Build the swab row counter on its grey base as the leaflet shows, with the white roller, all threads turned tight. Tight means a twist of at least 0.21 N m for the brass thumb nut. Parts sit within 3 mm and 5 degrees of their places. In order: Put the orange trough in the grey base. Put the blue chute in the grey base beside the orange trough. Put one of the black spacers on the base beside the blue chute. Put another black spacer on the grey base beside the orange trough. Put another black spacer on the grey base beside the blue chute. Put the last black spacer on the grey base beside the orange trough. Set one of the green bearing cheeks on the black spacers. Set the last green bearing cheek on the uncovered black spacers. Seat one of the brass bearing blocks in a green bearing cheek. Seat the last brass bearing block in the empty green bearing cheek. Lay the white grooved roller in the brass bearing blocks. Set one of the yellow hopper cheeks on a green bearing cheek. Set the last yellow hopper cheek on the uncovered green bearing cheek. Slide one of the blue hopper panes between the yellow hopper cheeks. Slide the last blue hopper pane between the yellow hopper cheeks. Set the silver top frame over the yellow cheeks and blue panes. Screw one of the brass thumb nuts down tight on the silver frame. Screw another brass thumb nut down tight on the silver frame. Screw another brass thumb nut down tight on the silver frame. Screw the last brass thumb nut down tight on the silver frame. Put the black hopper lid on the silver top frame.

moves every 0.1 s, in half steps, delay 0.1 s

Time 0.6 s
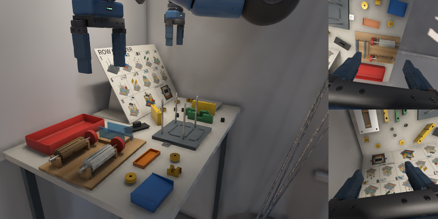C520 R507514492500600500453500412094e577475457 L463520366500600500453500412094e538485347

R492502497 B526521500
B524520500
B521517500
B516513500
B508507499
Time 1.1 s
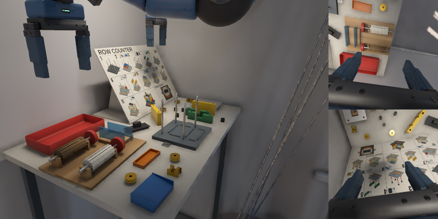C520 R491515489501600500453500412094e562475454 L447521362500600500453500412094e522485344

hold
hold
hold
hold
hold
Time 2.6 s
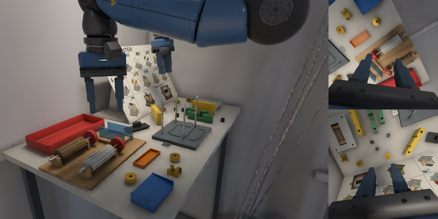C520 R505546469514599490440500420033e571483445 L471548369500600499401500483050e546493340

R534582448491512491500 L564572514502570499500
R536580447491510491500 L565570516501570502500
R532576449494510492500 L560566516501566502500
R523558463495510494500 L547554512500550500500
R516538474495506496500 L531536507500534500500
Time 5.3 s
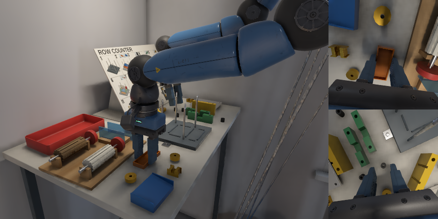C520 R515569454521596480431500428033e573485442 L489580373500600500414500550033e555494337

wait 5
L500478500
L500454500
L500430500
L503410501
L510402506
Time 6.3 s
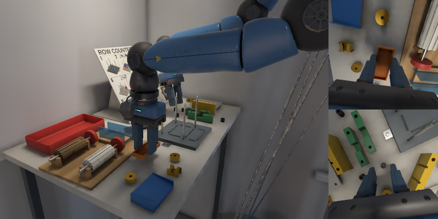C520 R515569454521596480431500428033e573485442 L489565373500600500413500550033e559494335

L520406517
L542424537
L560444554499498498500
L571462562
L576472567
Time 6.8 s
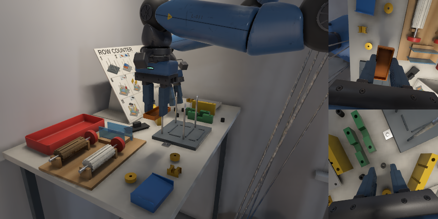C520 R515569454521596480431500428033e573485442 L500547382499600499413500549033e562494332

L576476568
L576478568502498499500
L576488568
L570504565
L552534547
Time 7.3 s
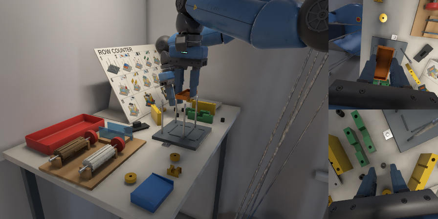C520 R515569454521596480431500428033e573485442 L523543402499600500413500549033e561494333

L532564526
L514580513
L505584504
L500584500
L500582500
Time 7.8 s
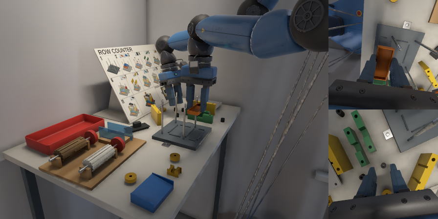C520 R515569454521596480431500428033e573485442 L527564406500600500413500549033e560494334

L500566500
L502546499
L502524499
hold
hold
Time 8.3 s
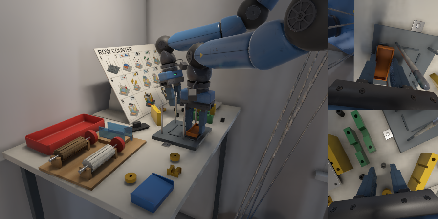C520 R515569454521596480431500428033e573485442 L527575406500600500413500549033e559494336

L500498500
hold
L498502501
L498508501
L498512501
L500514500
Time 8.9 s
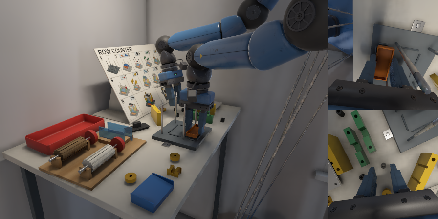C520 R515569454521596480431500428033e573485442 L526576406500600500413500549033e559494337

L500510500
hold
hold
L500500500
hold
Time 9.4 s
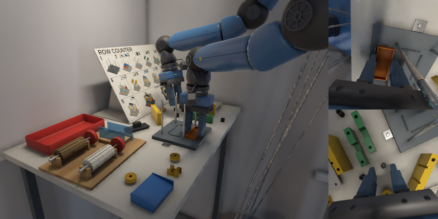C520 R515569454521596480431500428033e573485442 L526577406500600500413500549033e558494337

hold
hold
L500500500500500500510
L500500500500500500509
hold
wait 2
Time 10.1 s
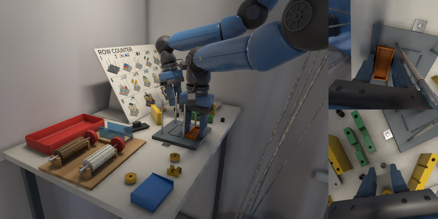C520 R515569454521596480431500428033e573485442 L526578406500600500413500549043e558494337

hold
L502490499
L502472499
L495452491500494500540
L485434472500480500540
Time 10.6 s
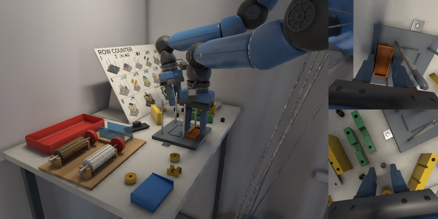C520 R515569454521596480431500428033e573485442 L526570405500600500411500545042e559494335

L474438446500464500540
L463468420500446500540
L499500498500500500500
L500496500502498499483
hold
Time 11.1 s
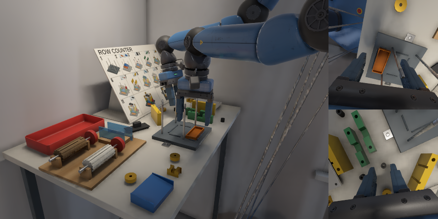C520 R515569454521596480431500428033e573485442 L524565401500600501407500536082e562494331

hold
hold
hold
hold
L501480497
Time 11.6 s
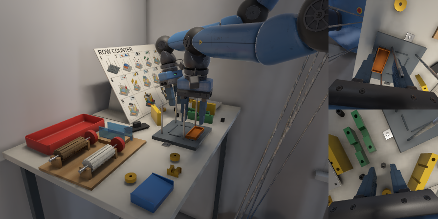C520 R515569455521596480431500428033e573485442 L524564401501600501407500536043e561494331

L501458497
L499432494501498502500
L493422486500492500540
L479440457500472500540
L503496496500500500500
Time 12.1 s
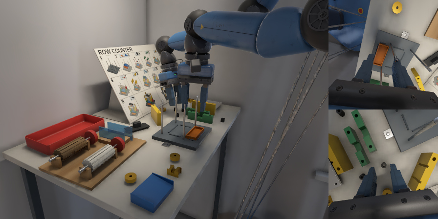C520 R515569455521596480431500428033e573485442 L524554401500600501407500535053e562494330

hold
hold
L501502502500500500468
hold
L501500502
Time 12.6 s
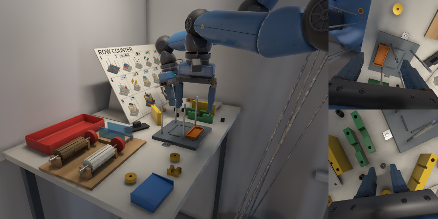C520 R515569454521596480431500428033e573485442 L524554401500600501407500536083e562494330

hold
hold
hold
L503490501
L505476506500500500540
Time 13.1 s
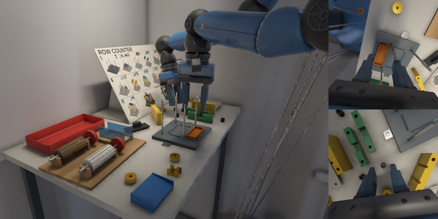C520 R515569454521596480431500428033e573485442 L524553401500600501407500536043e562494330

L504458507500500500540
L501446502500498500540
L495438491500492500540
L487444475500484500540
L474482450499468498540
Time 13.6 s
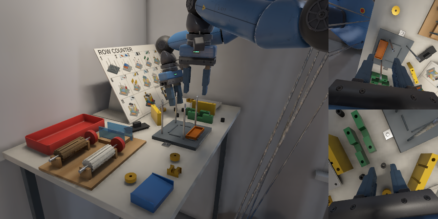C520 R515569454521596480431500428033e573485442 L523539400500600502404499530043e562494330

L465524428499452498540
L460544419498446501540
L459546418498446501533
L460546419498446501500
L460546419498446501500
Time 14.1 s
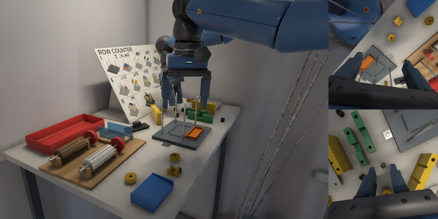C520 R515569454521596480431500428033e573485442 L512549378500600501402501481094e571493324

L460546419498446501500
L460546419498446501500
L460546419498448501500
L459546418498448501500
L458546420498446501500
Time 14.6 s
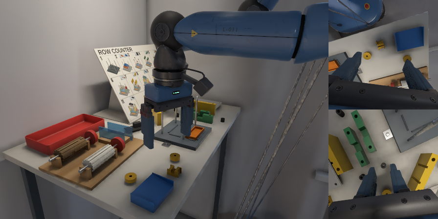C520 R515569454521596480431500428033e573485442 L501562356501600501424501435094e576493328

L461542426498450501500
L472532442498462501500
L480522461498474501500
L490512481498486501500
hold
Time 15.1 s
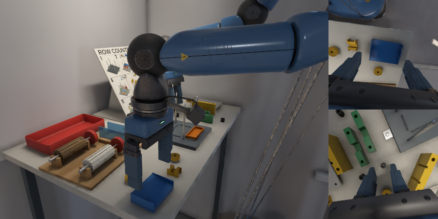C520 R515569454521596480431500428033e573485442 L495569342501600501448501414094e572493333

hold
hold
hold
R500514500 L499514498
R500530500 L499530498
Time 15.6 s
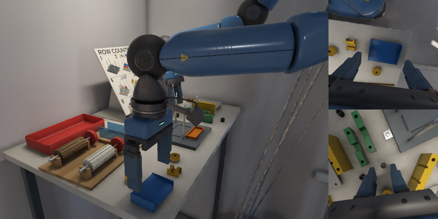C520 R515571454521596480431500428033e573485442 L495572342500600500448500414094e572493333

R500540500 L499538498
R498544501 L498540501
R499536503 L500534500
R501522502 L500522500
R502510499 L500510500
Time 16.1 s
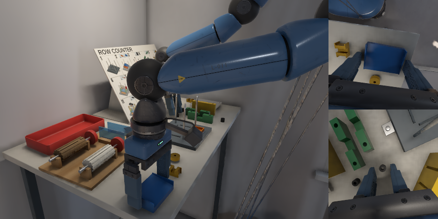C520 R515581455521596480431500428033e566481445 L494580342500600500448500414094e569494333

hold
hold
R500498500500500500473 L502498499498502501474
hold
R498500501 L500500500500500500500
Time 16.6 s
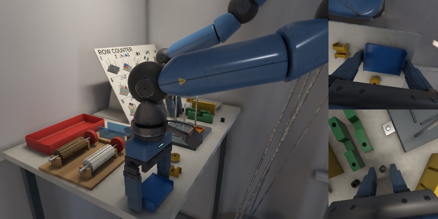C520 R515580455521596480431500428029e566481445 L494580342500600499447499415094e569494333

hold
hold
hold
hold
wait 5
R503498501
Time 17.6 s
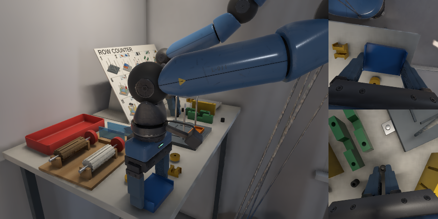C520 R515581455521596480431500428014e565480445 L494580342500600500448500415079e569494333

hold
hold
hold
L500476500
L502450504
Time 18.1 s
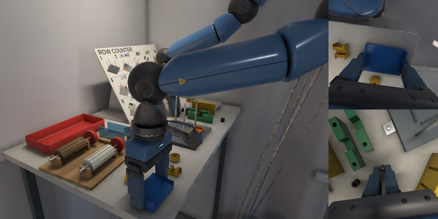C520 R515580455521596480431500428014e566481445 L494578342500600500448500415079e569494333

R500500500 L505428518
L512416536
L520426564500498500500
L525444586
L525454595
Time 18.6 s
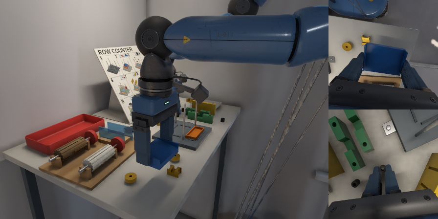C520 R515580455521596480431500428014e566481445 L498559356499600499449499414079e574493329

L527460599
L528462601502498499500
L528462601
L530462600502498499500
L531460601
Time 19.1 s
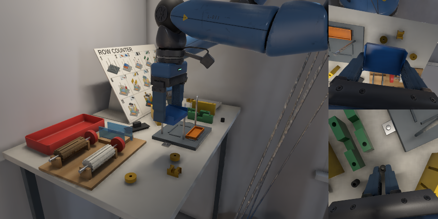C520 R515581455521596480431500428014e566481445 L506548383499600499450499414079e565494329

L529460602502498499500
L528464601
L528474601
L527492594501498497500
L519530567
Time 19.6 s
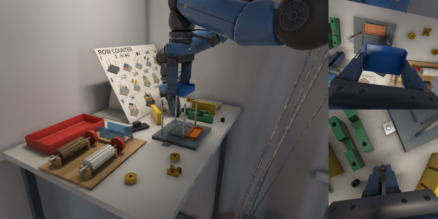C520 R515581455521596480431500428014e566481445 L514541410500600499451499413079e555494343

L511566537
L504584516
L502588504
L500590500
L500586500
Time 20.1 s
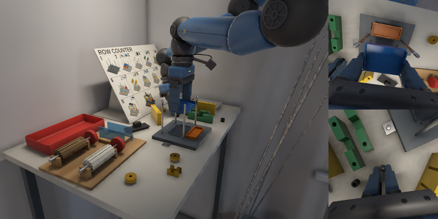C520 R515580455521596480431500428014e566481445 L515565415500600499451499413079e553493346

L500570500
L500550500
L499526498
L501508497
hold
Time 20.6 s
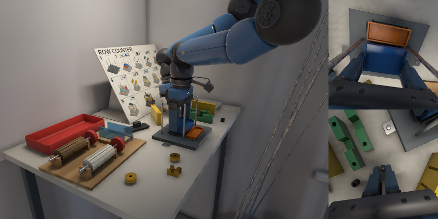C520 R515581455521596480431500428014e566481445 L515575415500600500451500413079e552493348

hold
hold
hold
L501498502
hold
hold
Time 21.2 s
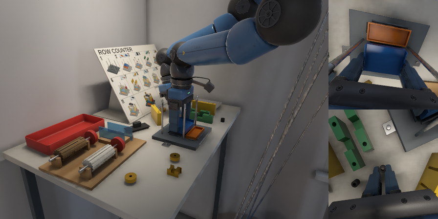C520 R515581455521596480431500428014e566481445 L515575415500600500451500413079e552493348

L500500500
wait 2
L500504500
L500510500
L500514500
L500512500501500502500
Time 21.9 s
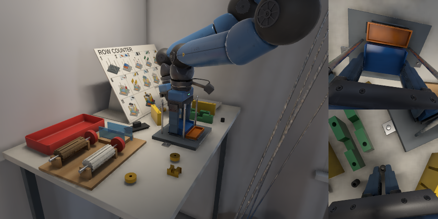C520 R515581455521596480431500428014e566481445 L515577415500600500451500413079e552493349

L500506500
hold
hold
L500502500500500500510
L500502500500500500509
hold
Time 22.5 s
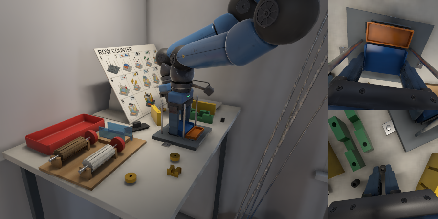C520 R515581455521596480431500428014e566481445 L515578415500600500451500413088e552493349

hold
hold
hold
L500496500
L500478500
R500496500 L502456499
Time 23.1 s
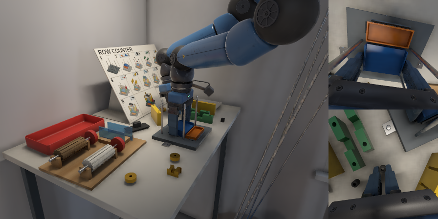C520 R515581455521596480431500428014e566481445 L515576415500600500451500413088e552493348

R500480500 L502430499
R501460497 L501410497
R502436490500506500500 L498402492
R501418481500512500500 L496406480
R498414465500522500500 L488430452
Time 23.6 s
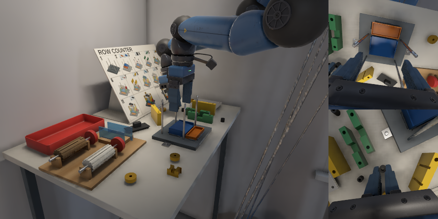C520 R515565452519596479426500432014e575486441 L514550412499600501451500413088e555494343

R496416450499532498500 L478456423500498500500
R494422437499540498500 L473480406
R493430431499544498500 L474496399497498499500
R495440435499542498500 L474502399
R495454444498536501500 L473502401498498501500
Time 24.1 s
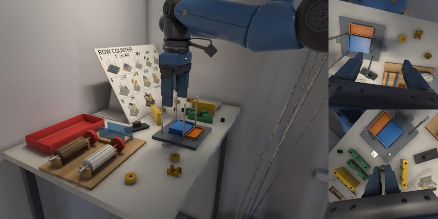C520 R513545435510596474407500464014e585490435 L507546385500600500453500412088e563494331

R496484466498524501500 L472504399
R499514485499512498500 L472504399
R500516496 L472504399500498500500
L472504399
L475508405498498501500
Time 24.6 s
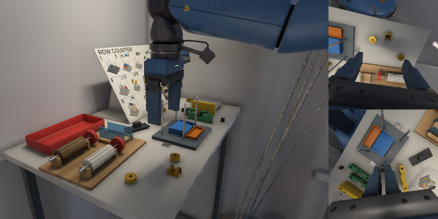C520 R513546432508596473404500472014e586491434 L499547358500600501454501411088e573493328

R500500500 L477512417
L485522445
L493530474
L498522492
hold
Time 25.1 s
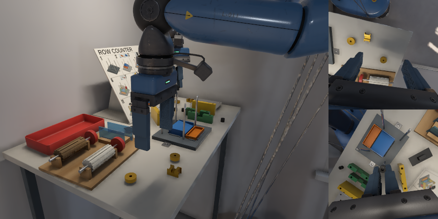C520 R513546432508596473404500472014e586491434 L497552348500600500455500411088e575493331

hold
hold
R500508500
R500516500498500501500
R500522500
R502532499
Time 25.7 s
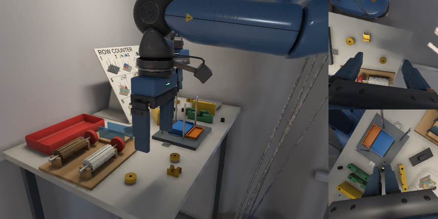C520 R513550432508596472404500472014e586491434 L497552348500600500455500411088e575493331

R500550500
R500568500
R500576500
R500576500
R500568500
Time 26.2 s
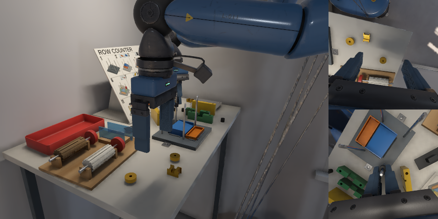C520 R513568432508596472404500472014e583490434 L497552348500600500455500411088e575493331

R500556500
R500538500
R500522500
hold
hold
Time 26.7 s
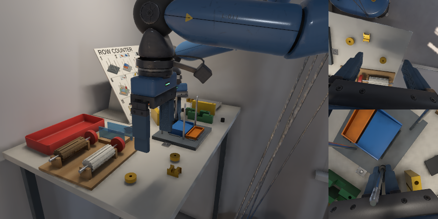C520 R512578432508596472404500472014e579488435 L497552348500600500455500411088e575493331

R502500499500500500510
R500500500500500500508
hold
hold
hold
hold
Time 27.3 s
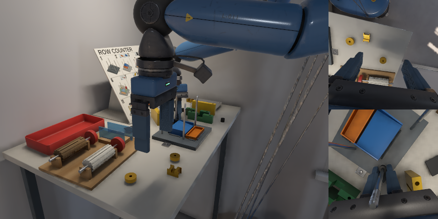C520 R513578432508596472404500472022e579488435 L497552348500600500455500411088e575493331

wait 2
R500496500
R500478500
R502458499
R502432499
R500412500
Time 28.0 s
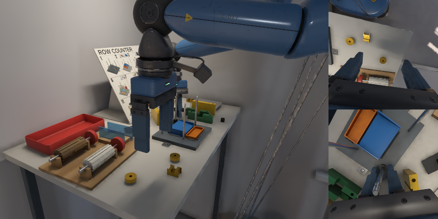C520 R513571432508596472404500472022e583490434 L497552348500600500455500411088e575493331

R502402499
R504402500500500500511
R522416504
R544436511
R567484517
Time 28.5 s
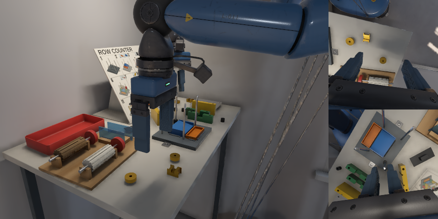C520 R517545433507596472404499472022e592492433 L497552348500600500455500411088e575493331

R581530521
R585550521
R585554521
R584556522
R583556520
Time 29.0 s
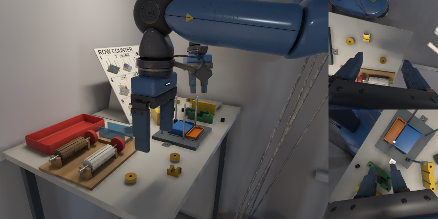C520 R538555438507596472404499472033e611494429 L497552348500600500455500411088e575493331

R582554518
R577550518
R560538516
R540526511
R518512504
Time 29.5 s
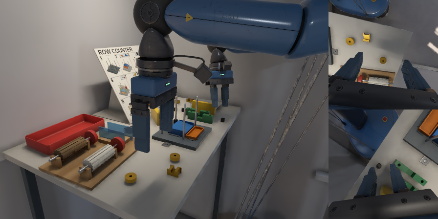C520 R558569443507596472404499472033e622493423 L497552348500600500455500411088e575493331

hold
R500500500
R500500500499500498500
hold
hold
